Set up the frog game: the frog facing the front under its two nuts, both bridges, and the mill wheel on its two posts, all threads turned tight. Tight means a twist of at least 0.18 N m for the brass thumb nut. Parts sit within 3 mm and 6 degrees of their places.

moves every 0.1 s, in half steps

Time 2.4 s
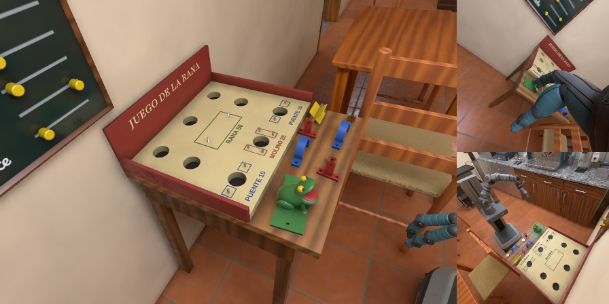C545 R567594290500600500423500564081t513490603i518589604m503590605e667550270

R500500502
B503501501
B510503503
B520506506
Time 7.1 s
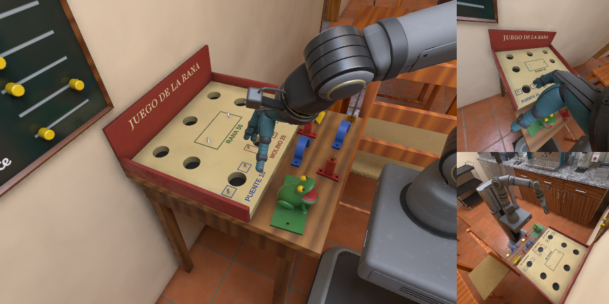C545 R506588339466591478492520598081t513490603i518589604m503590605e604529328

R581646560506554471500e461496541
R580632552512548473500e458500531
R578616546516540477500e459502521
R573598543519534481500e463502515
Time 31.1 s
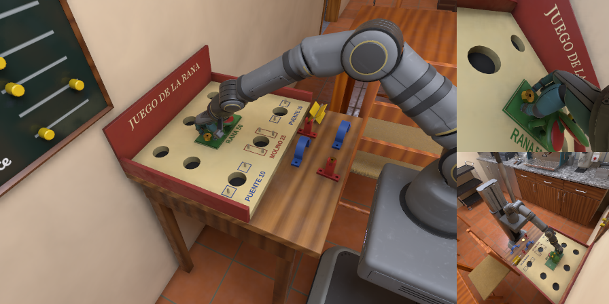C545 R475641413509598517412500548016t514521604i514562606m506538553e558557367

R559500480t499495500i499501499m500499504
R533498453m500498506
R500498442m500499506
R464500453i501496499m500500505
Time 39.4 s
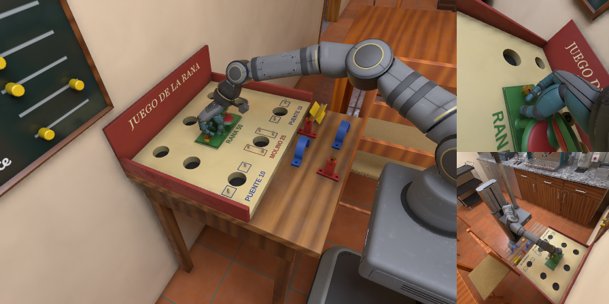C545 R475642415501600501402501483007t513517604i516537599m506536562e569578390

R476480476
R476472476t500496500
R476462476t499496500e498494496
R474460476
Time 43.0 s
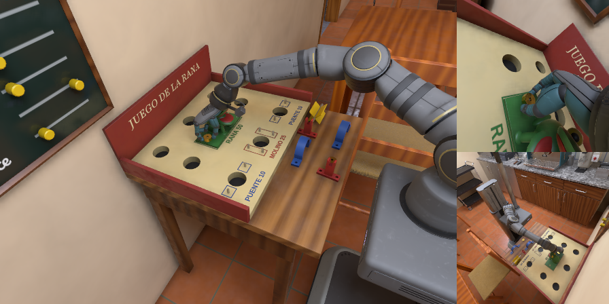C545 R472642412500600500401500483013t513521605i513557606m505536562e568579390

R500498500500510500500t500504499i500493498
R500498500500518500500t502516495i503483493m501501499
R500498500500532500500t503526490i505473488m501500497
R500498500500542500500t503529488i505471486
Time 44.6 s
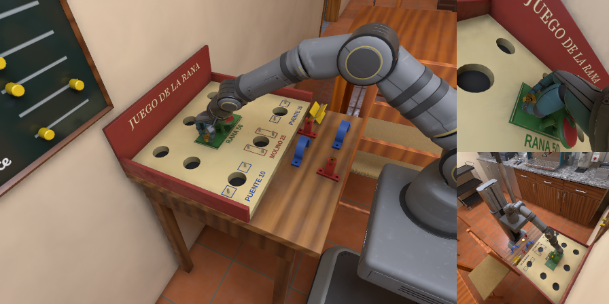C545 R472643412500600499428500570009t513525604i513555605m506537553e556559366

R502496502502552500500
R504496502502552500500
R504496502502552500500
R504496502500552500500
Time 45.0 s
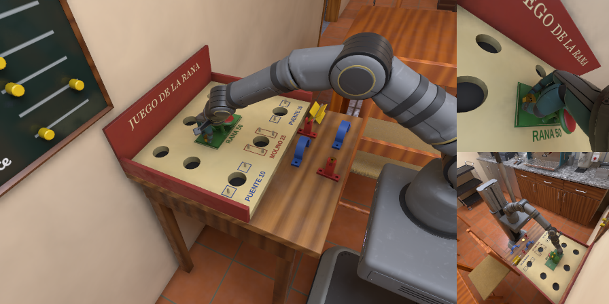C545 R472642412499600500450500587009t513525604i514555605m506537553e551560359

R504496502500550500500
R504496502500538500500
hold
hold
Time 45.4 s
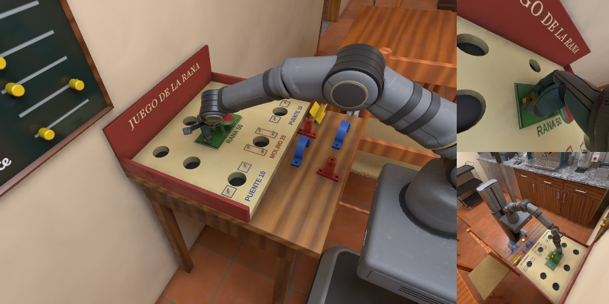C545 R472642412499600500467499594009t512525604i514554605m506537553e548563355

hold
hold
Rt506527488
hold
Rt505521493i503477491
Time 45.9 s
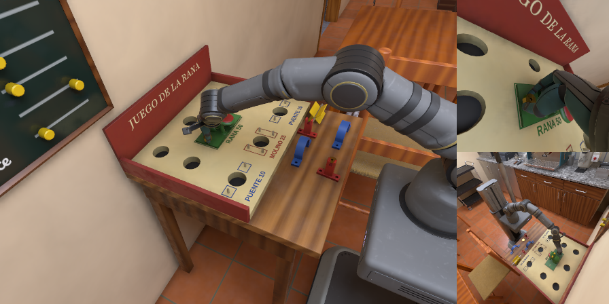C545 R472642412499600500468499595009t512525604i514554605m506537553e547564355

R504496502500498498500t501507498i500492498
R506496502500496498500t499500500i501500500
R506496500500492498500t499499500i501501500
R504496500500482498500t499499500i501501500
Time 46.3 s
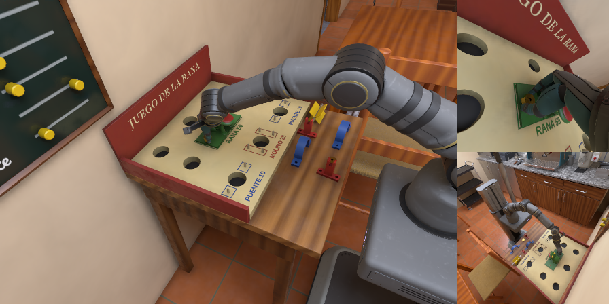C545 R472642412499600501466499594013t513522604i513557606m506537553e548563355

R504500502498454498500t499499499i501501499
R506504502498424498500t499495499i501504499m500500501e547470559
R506504502498402498500t500494500i500506500m500499505
R504502500498390500500i499505500m500499506
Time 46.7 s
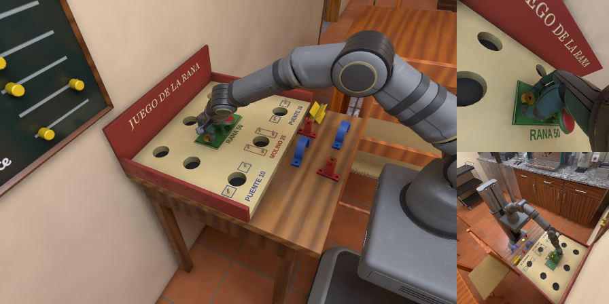C545 R473643412501600499438501579019t512518604i514561605m506537555e553559362

R500498498498386500500t501498501i499501500m500499506
R498494500498392502500m500500504
R498494502498420502500m500500503
Ri500499500
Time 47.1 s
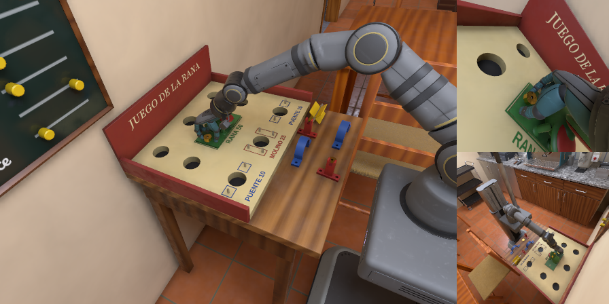C545 R473643412502600500406502533021t513516605i513562605m506536561e564564380

R500494504
R500496502500494502500
hold
hold
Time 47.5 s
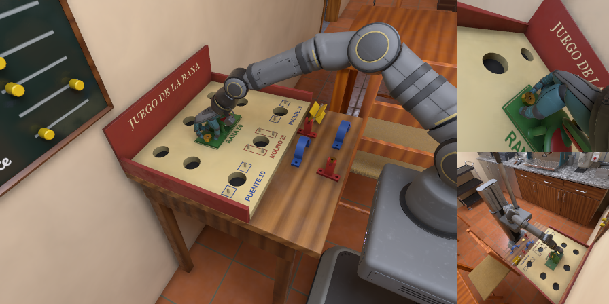C545 R473642412501600500403501525021t513516605i513562605m506536562e566566383

hold
R500500500500504500500t500503500i500498500
R500500500500510500500t500506500i500496500
Ri500496500
R500498500t500505500i500498500
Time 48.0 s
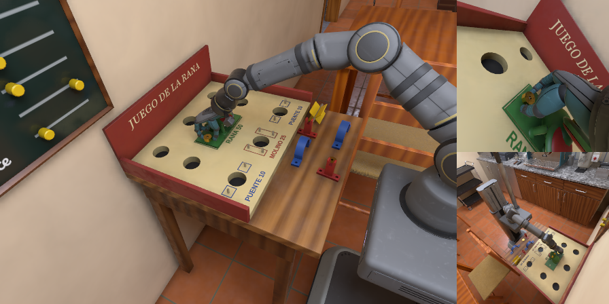C545 R473642412501600500404501528015t513520605i513560605m506536562e566565382

Rt500505500i500501500
Rt500505500
Rt500500499i500499500
R500500500500502500500t501510497i501488498m500500499
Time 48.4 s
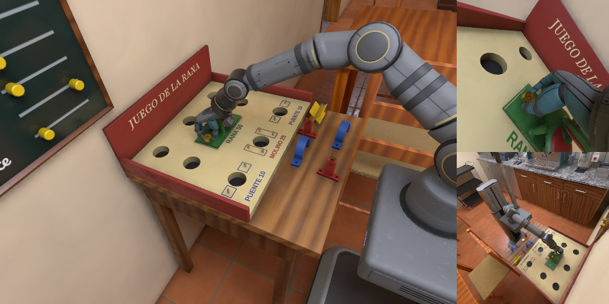C545 R473642412501600500404501529012t513524605i513560605m506536562e566564381

R500500500500516500500t502521492i503477493m500500498
R500500500500532500500t503529487i504471488m500500497
R500498498500544500500m500500497
R500498498500550500500t505528488i504472488m500500497
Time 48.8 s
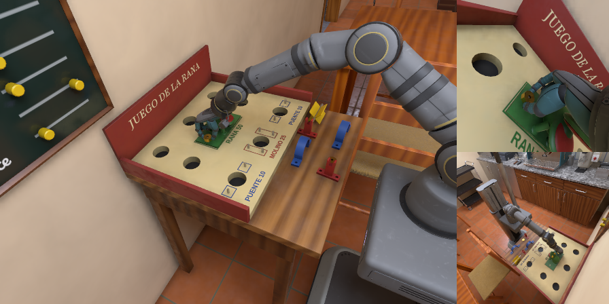C545 R473642413501600500410501544008t511527603i516557605m506536559e563562377

R500498496500552500500m500500497
R500498498500554500500
R500496500500554500500t509527488m500500497
R500496500502552500500
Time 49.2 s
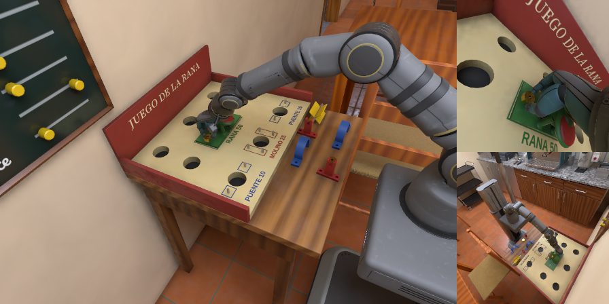C545 R473643412501600499426501567006t507527603i512556605m506536555e557559368

R500496500502544500500
R500496498502534500500t513527488m500501498
R500496500502526500500
R502496500500520500500
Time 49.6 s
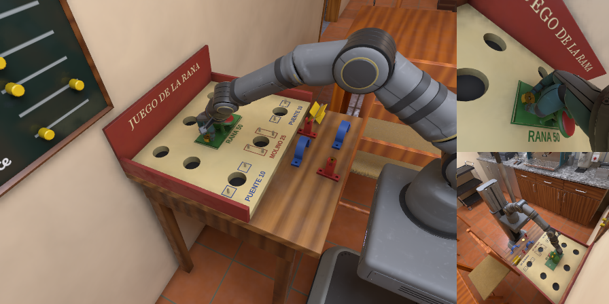C545 R473642412501600500439501580007t507527603i512556605m506537553e553559361

R502496500500520500500
R500496500500518500500t514528487i505474489
R494498494500518502500
R494498494500518502500
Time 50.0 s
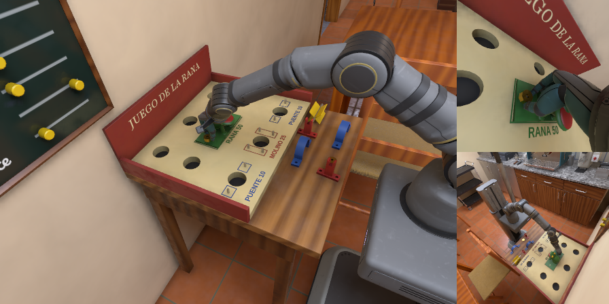C545 R474642413501600500448501585005t510528604i513554604m506537553e551560359

R494498494500518502500
R492498495500516500500
R492496495500516500500
R492496495500518500500
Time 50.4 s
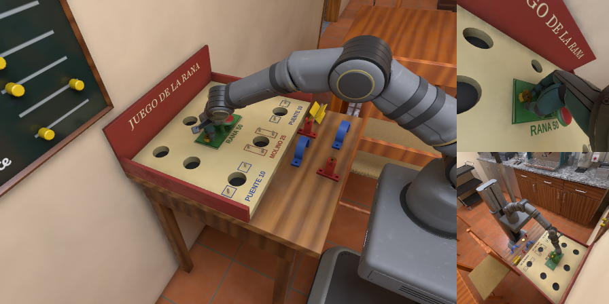C545 R474642413501600500456501590005t510528603i513553604m506537553e550561358

R492498495500528502500
R492498495500538502500i504478490m500501500e481524489
R492498495500546502500
R492496495500548500500
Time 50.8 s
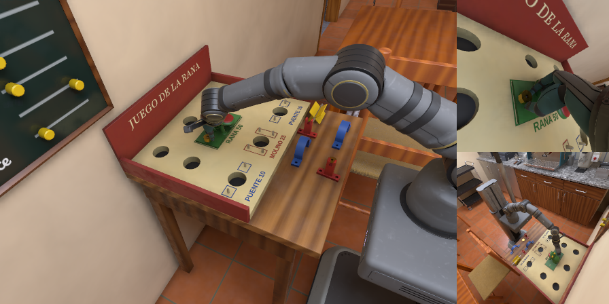C545 R474643413501600500475501597004t508529603i516553604m506538553e548564356

R492496495500536500500t514526487i502477490
hold
R492496495
Rt508524489i504478490
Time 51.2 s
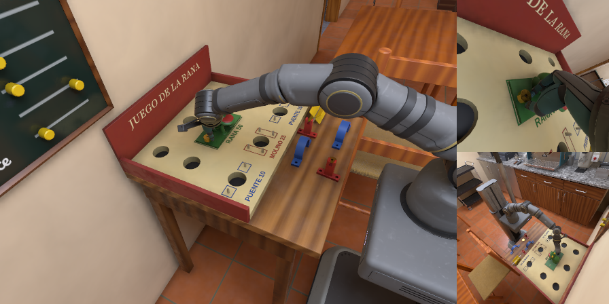C545 R475643413502600500488501599001t509530603i513550604m506538553e546567355

R486496495500500502500
hold
Rt509526488i505476488
Rt507520492i503482492
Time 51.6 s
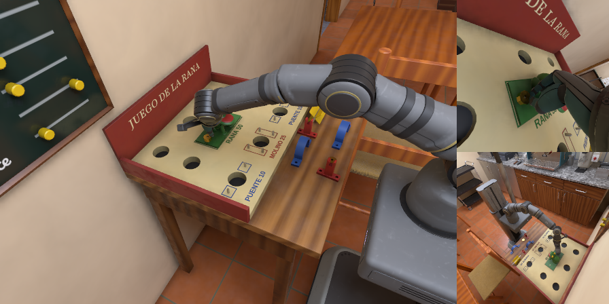C545 R475642414502600500489500599000t509543598i514548603m506538553e545568355

R487494491t501496502i501496499
R487488489t498486504i498503500
R489484487t497484505i495503500
R493476486t500483506i498503500
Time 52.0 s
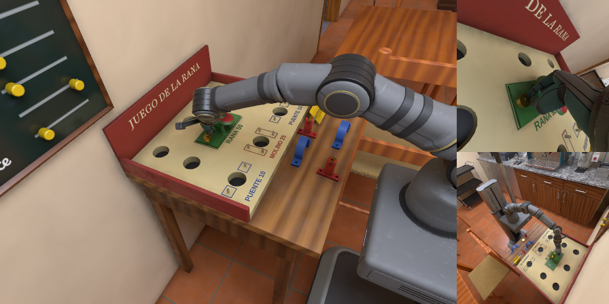C545 R473641413501600500488500599000t506540598i514552604m506538553e545568355

R495472488t501484505i499503500
R500474498t501485503i499506500m500499501
R500478502t503483502i499513501m500499504
Rt504486502i499511501m500500505
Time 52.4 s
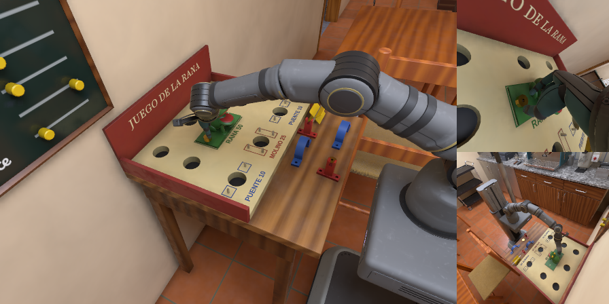C545 R473637412501600500488500599018t509519603i513562605m506537555e546566355

Rt504491501i500506501m500500505
Rm499500505
hold
Rm500499503
R502500500500496500500t501503500i500497500
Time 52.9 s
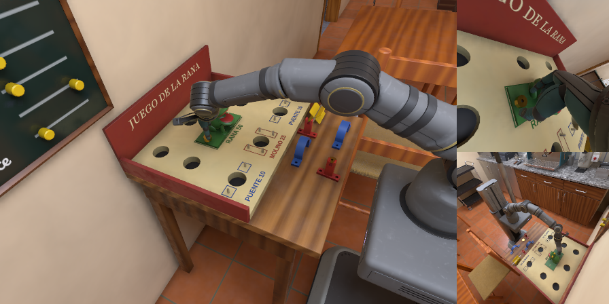C545 R473637412501600500488500599025t512513604i513565605m505537561e546566355

R500502500500474502500t501505500i500496500
R498504500500446502500t501514498i501487498m500500498
R498504502500424502500t500502500i500497500m500500501
R500502502500414502500t500497501i500503501m500500501
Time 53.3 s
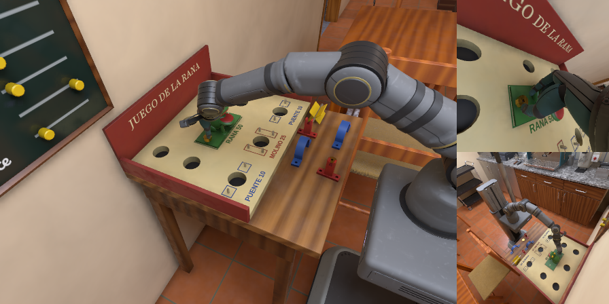C545 R472637412501600500466500594012t513522603i513556605m505536561e549561356

R500502500500410500500
R500500500500408500500i500503500
R500500500500408500500t500499500
R500498502500412502500
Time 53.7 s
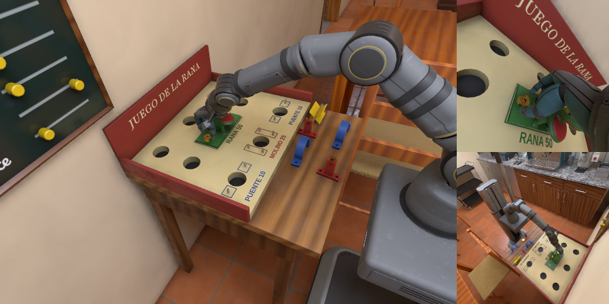C545 R472638412501600500426501567020t513517605i513562605m505536562e557557366

R500508502500436502500
R500518502
R500526502
R500524500
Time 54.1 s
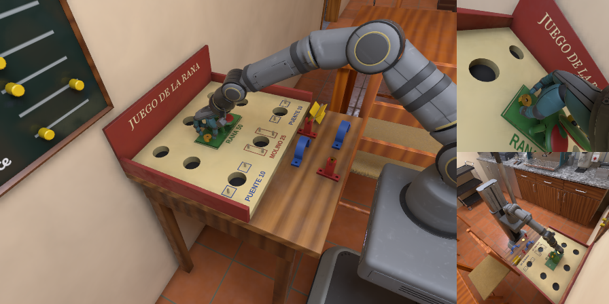C545 R472640412500600501410500544020t513517605i513562605m505536562e562560375

hold
R500508502
hold
hold
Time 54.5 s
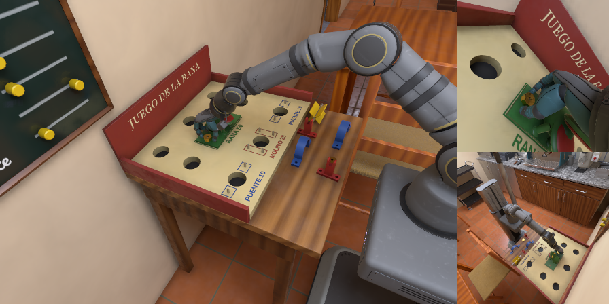C545 R472642412500600500410500544020t513517605i513562605m505536562e562561375

hold
R502500500500496500500t500503500i500497500
R502500500500492500500t500506500i500495500
R502500500500498500500
R500500500498504500500t500505500i500495500
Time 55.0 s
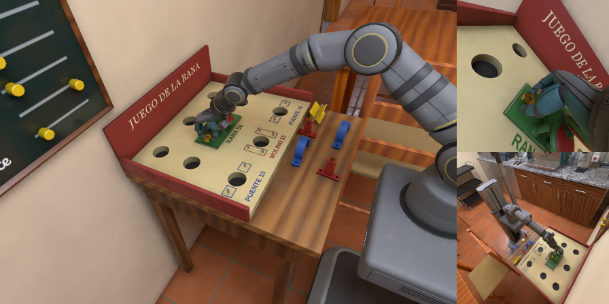C545 R472643412500600500409500542014t513521605i513558605m505536562e562561376

R500498500500508500500t500504500i500495500
R500498500500508500500t500504499i500495499
R500500500500516500500t502516495i502485495m500500498
R500500500500528500500t503526489i504475489m500500497
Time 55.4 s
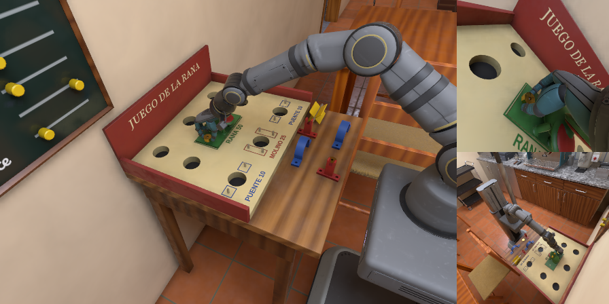C545 R472643412500600500411500546010t513523604i513556605m505536562e561561374

R500498500500538500500t504529487i505472487
R500498500500542500500i504472487m500500497
R500498500500542502500t504528488m500500497
R500496500500540502500
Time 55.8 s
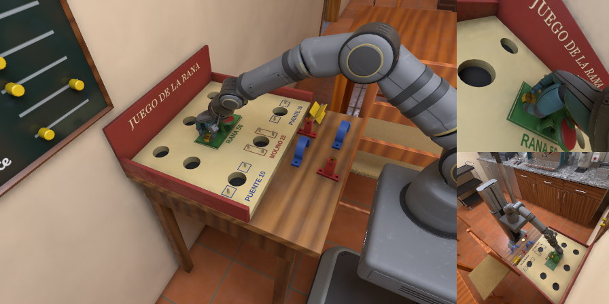C545 R472643412500600500423500564008t510525604i514555605m506536558e556559367

R500496502500538500500t507528488m500500497
R500496502500534500500
R500496502502524500500e487504481
Rt510529487m500500498
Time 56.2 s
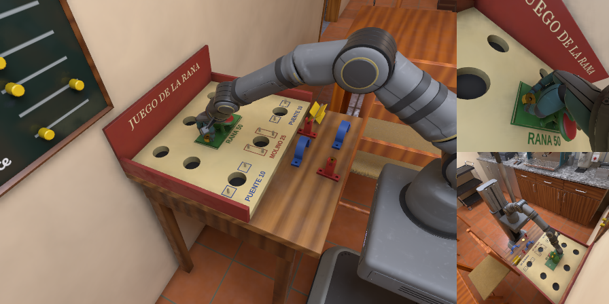C545 R472643412500600500436500577008t507525604i515554605m506536555e553559361

hold
hold
Rt512529487m500501499
hold
R502498502500502500500
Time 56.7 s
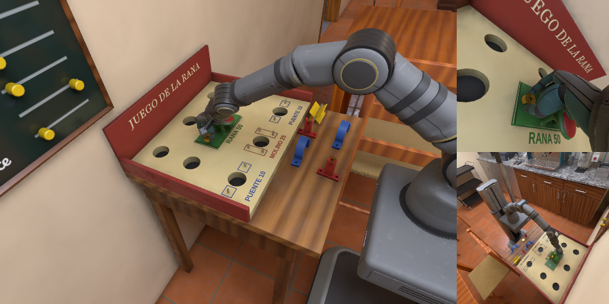C545 R472643412500600500437500578008t507525604i515554605m506537553e553559361

R502498502500512500500t513529487
R502498502500520500500
R502498502500526500500t514529487
R502498502500526500500
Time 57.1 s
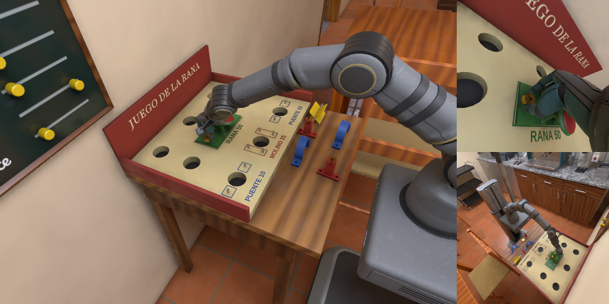C545 R472643412500600500445500584008t508525604i515554605m506537553e551560359

R502498500500520500500
Rt515530486
hold
R502498500500498500500
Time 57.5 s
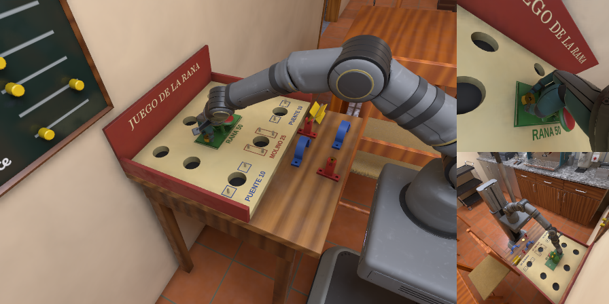C545 R472643412500600501450499587008t507525604i515554605m506537553e550561358

Rt517530486
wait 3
Rt511520493i501481493
R500496500t503505499i500495499
Rt500499500i500501500
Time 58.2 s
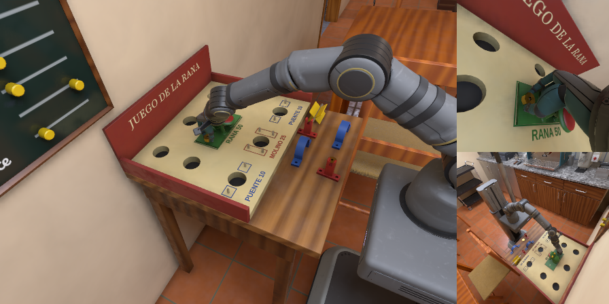C545 R472643412500600501448499586009t508525604i516555605m506537553e550561358

R500490502i500501500
R502468502t501498500i500502500
R504442502t501498500i500502500
R512416497500496500500t502492500i499507500m500499502
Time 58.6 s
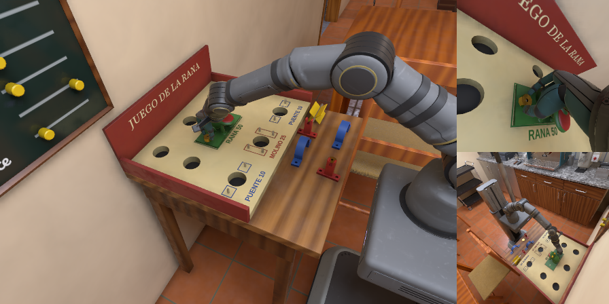C545 R472639412500600501449499586013t508522604i516557606m506537553e551559358

R524402494500490500500t503490500i498509500m500500505
R541406489500482500500t504492501i498506500m500499506
R561420485500472500500m500500505
R583446478500462500500t502499500i499501500m500500504
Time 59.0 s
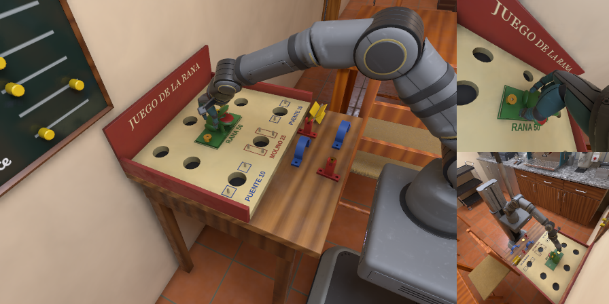C545 R477625411500600501442499582026t511512605i514565606m506536559e560549357

R602468474498452500500m500500503
R620492469498444498500
R632508466498438498500
R634518466500438498500
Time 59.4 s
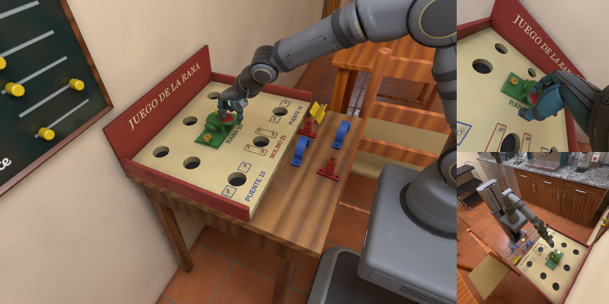C545 R495622406500600500422500563026t512513604i513566606m506536562e577538358

R632520466500438500500e618470517
R628520468500440500500e612480516
R626520468500440500500e607488512
R628520468500440500500
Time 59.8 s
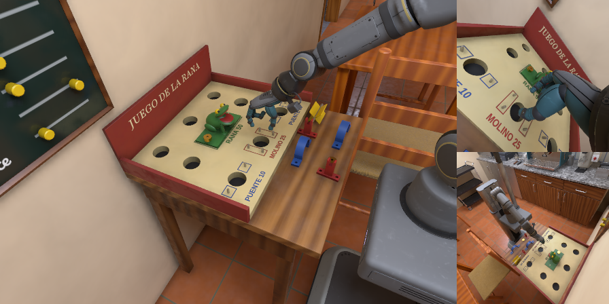C545 R515625401500600500406500534026t512513604i513566606m506536562e595533360

R632520466498436500500
R638520463498434500500
R640518463498430502500
R642518463498430502500
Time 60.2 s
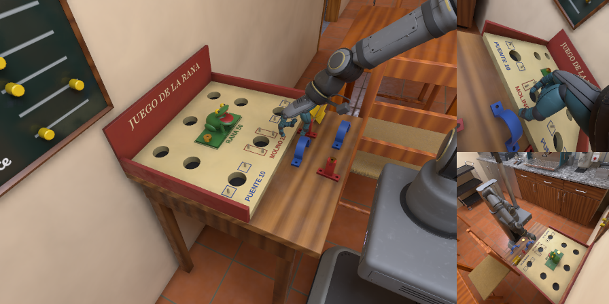C545 R537629395501600500400501500026t512513604i513566606m506536562e612534361

R638518463498432502500
R626516466498440502500
R602514472498450500500
R575508480498464500500
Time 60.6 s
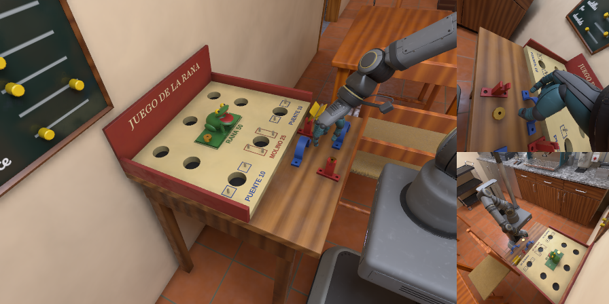C545 R557632389500600501406500467026t512513604i513566606m506536562e626537359

R545504489
R522502496
hold
R500500502500498498500
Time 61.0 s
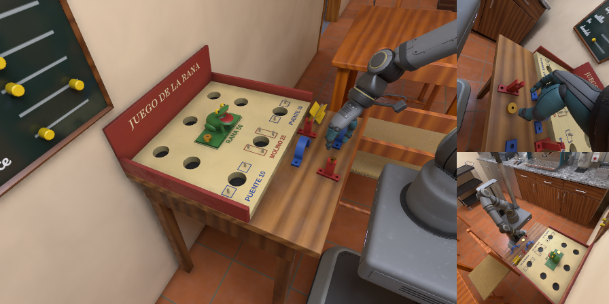C545 R562632388500600500409500458026t512513604i513566606m506536562e629538358

hold
hold
R500520502t501501500i500499500
R500540504
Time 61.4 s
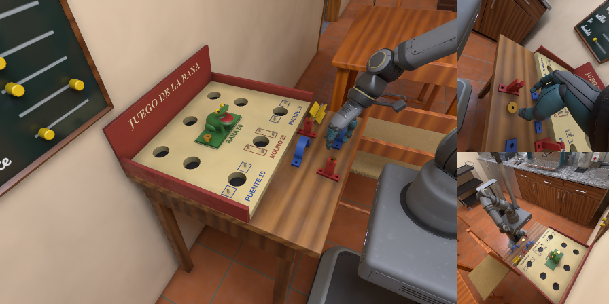C545 R562633388500600500409500458026t512513604i513565606m506536562e629538358

R500562504500498500500t500501500
R498570506
R498566504500498500500
R498556504
